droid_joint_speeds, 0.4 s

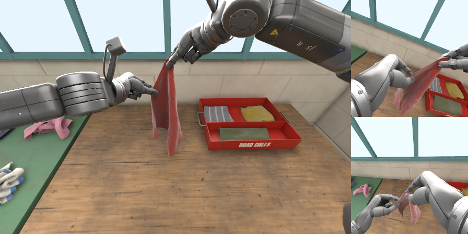R joints 115 45 -82 109 -100 67 -78, 501 -71 1222, 14 65 -74, 96 -27 -5, 0, tips 14 40 124, 16 54 126, 7 45 63, -10 43 56, -22 42 51. L joints 100 38 -85 121 44 -63 135, 500 -14 1135, 27 -77 -57, -94 -33 0, 0, tips 15 -39 124, 16 -55 125, 6 -43 71, -10 -40 63, -22 -39 57. Torso joints 290. Base. Head -10 40. Camera 98 -15 1386, 72 -13 -68, -17 -99 1

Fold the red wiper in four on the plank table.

[-0.07, 0.03, 0.06, -0.09, 0.17, -0.12, -0.36, 1.00, 0.000, 0.000, 0.000, 0.000, 0.000, 0.000, 0.000, 0.000, 0.000, 0.000, 0.000, 0.000, 0.000, 0.000, 0.000, -0.08, 0.20, -0.05, -0.04, 0.13, 0.44, -0.36, 1.00, 0.000, 0.000, 0.000, 0.000, 0.000, 0.000, 0.000, 0.000, 0.000, 0.000, 0.000, 0.000, 0.000, 0.000, 0.000, 0.000, 0.000, 0.000, 0.000, 0.00, 0.00]
